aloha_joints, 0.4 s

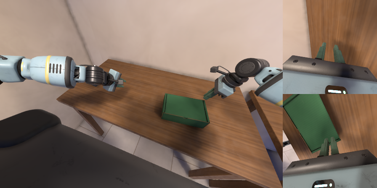R joints 108 35 -85 73 97 -78 -44, 615 -197 146, 4 29 -96, 99 -16 0, 8. L joints 130 65 -124 119 45 -41 -27, 556 292 144, 68 -18 -71, -69 20 -70, 26. Torso joints 434. Base. Head 20 48. Camera 173 27 543, 63 23 -74, 34 -94 0
[2.274, 1.126, -2.170, 2.083, 0.778, -0.708, -0.466, 0.24, 1.893, 0.612, -1.488, 1.269, 1.698, -1.368, -0.775, 0.08, 0.434, 0.000, 0.000, 0.000, 0.349, 0.836]

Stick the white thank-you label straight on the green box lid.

[2.273, 1.126, -2.170, 2.083, 0.778, -0.707, -0.466, 0.24, 1.893, 0.613, -1.488, 1.269, 1.698, -1.368, -0.774, 0.08, 0.434, 0.000, 0.064, 0.023, 0.348, 0.836]
